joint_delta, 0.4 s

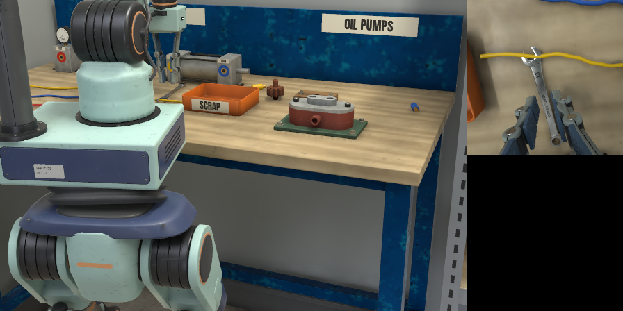R joints 5 48 17 77 -14 57 23, 625 55 55, 0 1 -100, 16 99 1, 21. Torso joints 357. Camera -1048 -367 487, 92 14 -36, 14 -99 -2

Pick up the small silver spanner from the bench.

R497534497441500523489505
